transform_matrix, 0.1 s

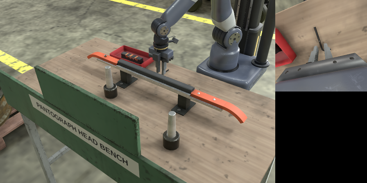R 369 -176 30, -1 0 -100, 0 100 0, 21. Base. Camera 1291 498 744, -60 -54 -59, -64 76 -5
matrix: -1.000 0.000 -0.008 0.369 0.000 1.000 0.003 -0.176 0.008 0.003 -1.000 0.030; gripper: 0.021
base: 0.000 0.000 0.000

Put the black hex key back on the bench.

matrix: -1.000 -0.001 -0.009 0.357 -0.001 1.000 0.003 -0.170 0.009 0.003 -1.000 0.061; gripper: 0.058
base: 0.000 0.000 0.001
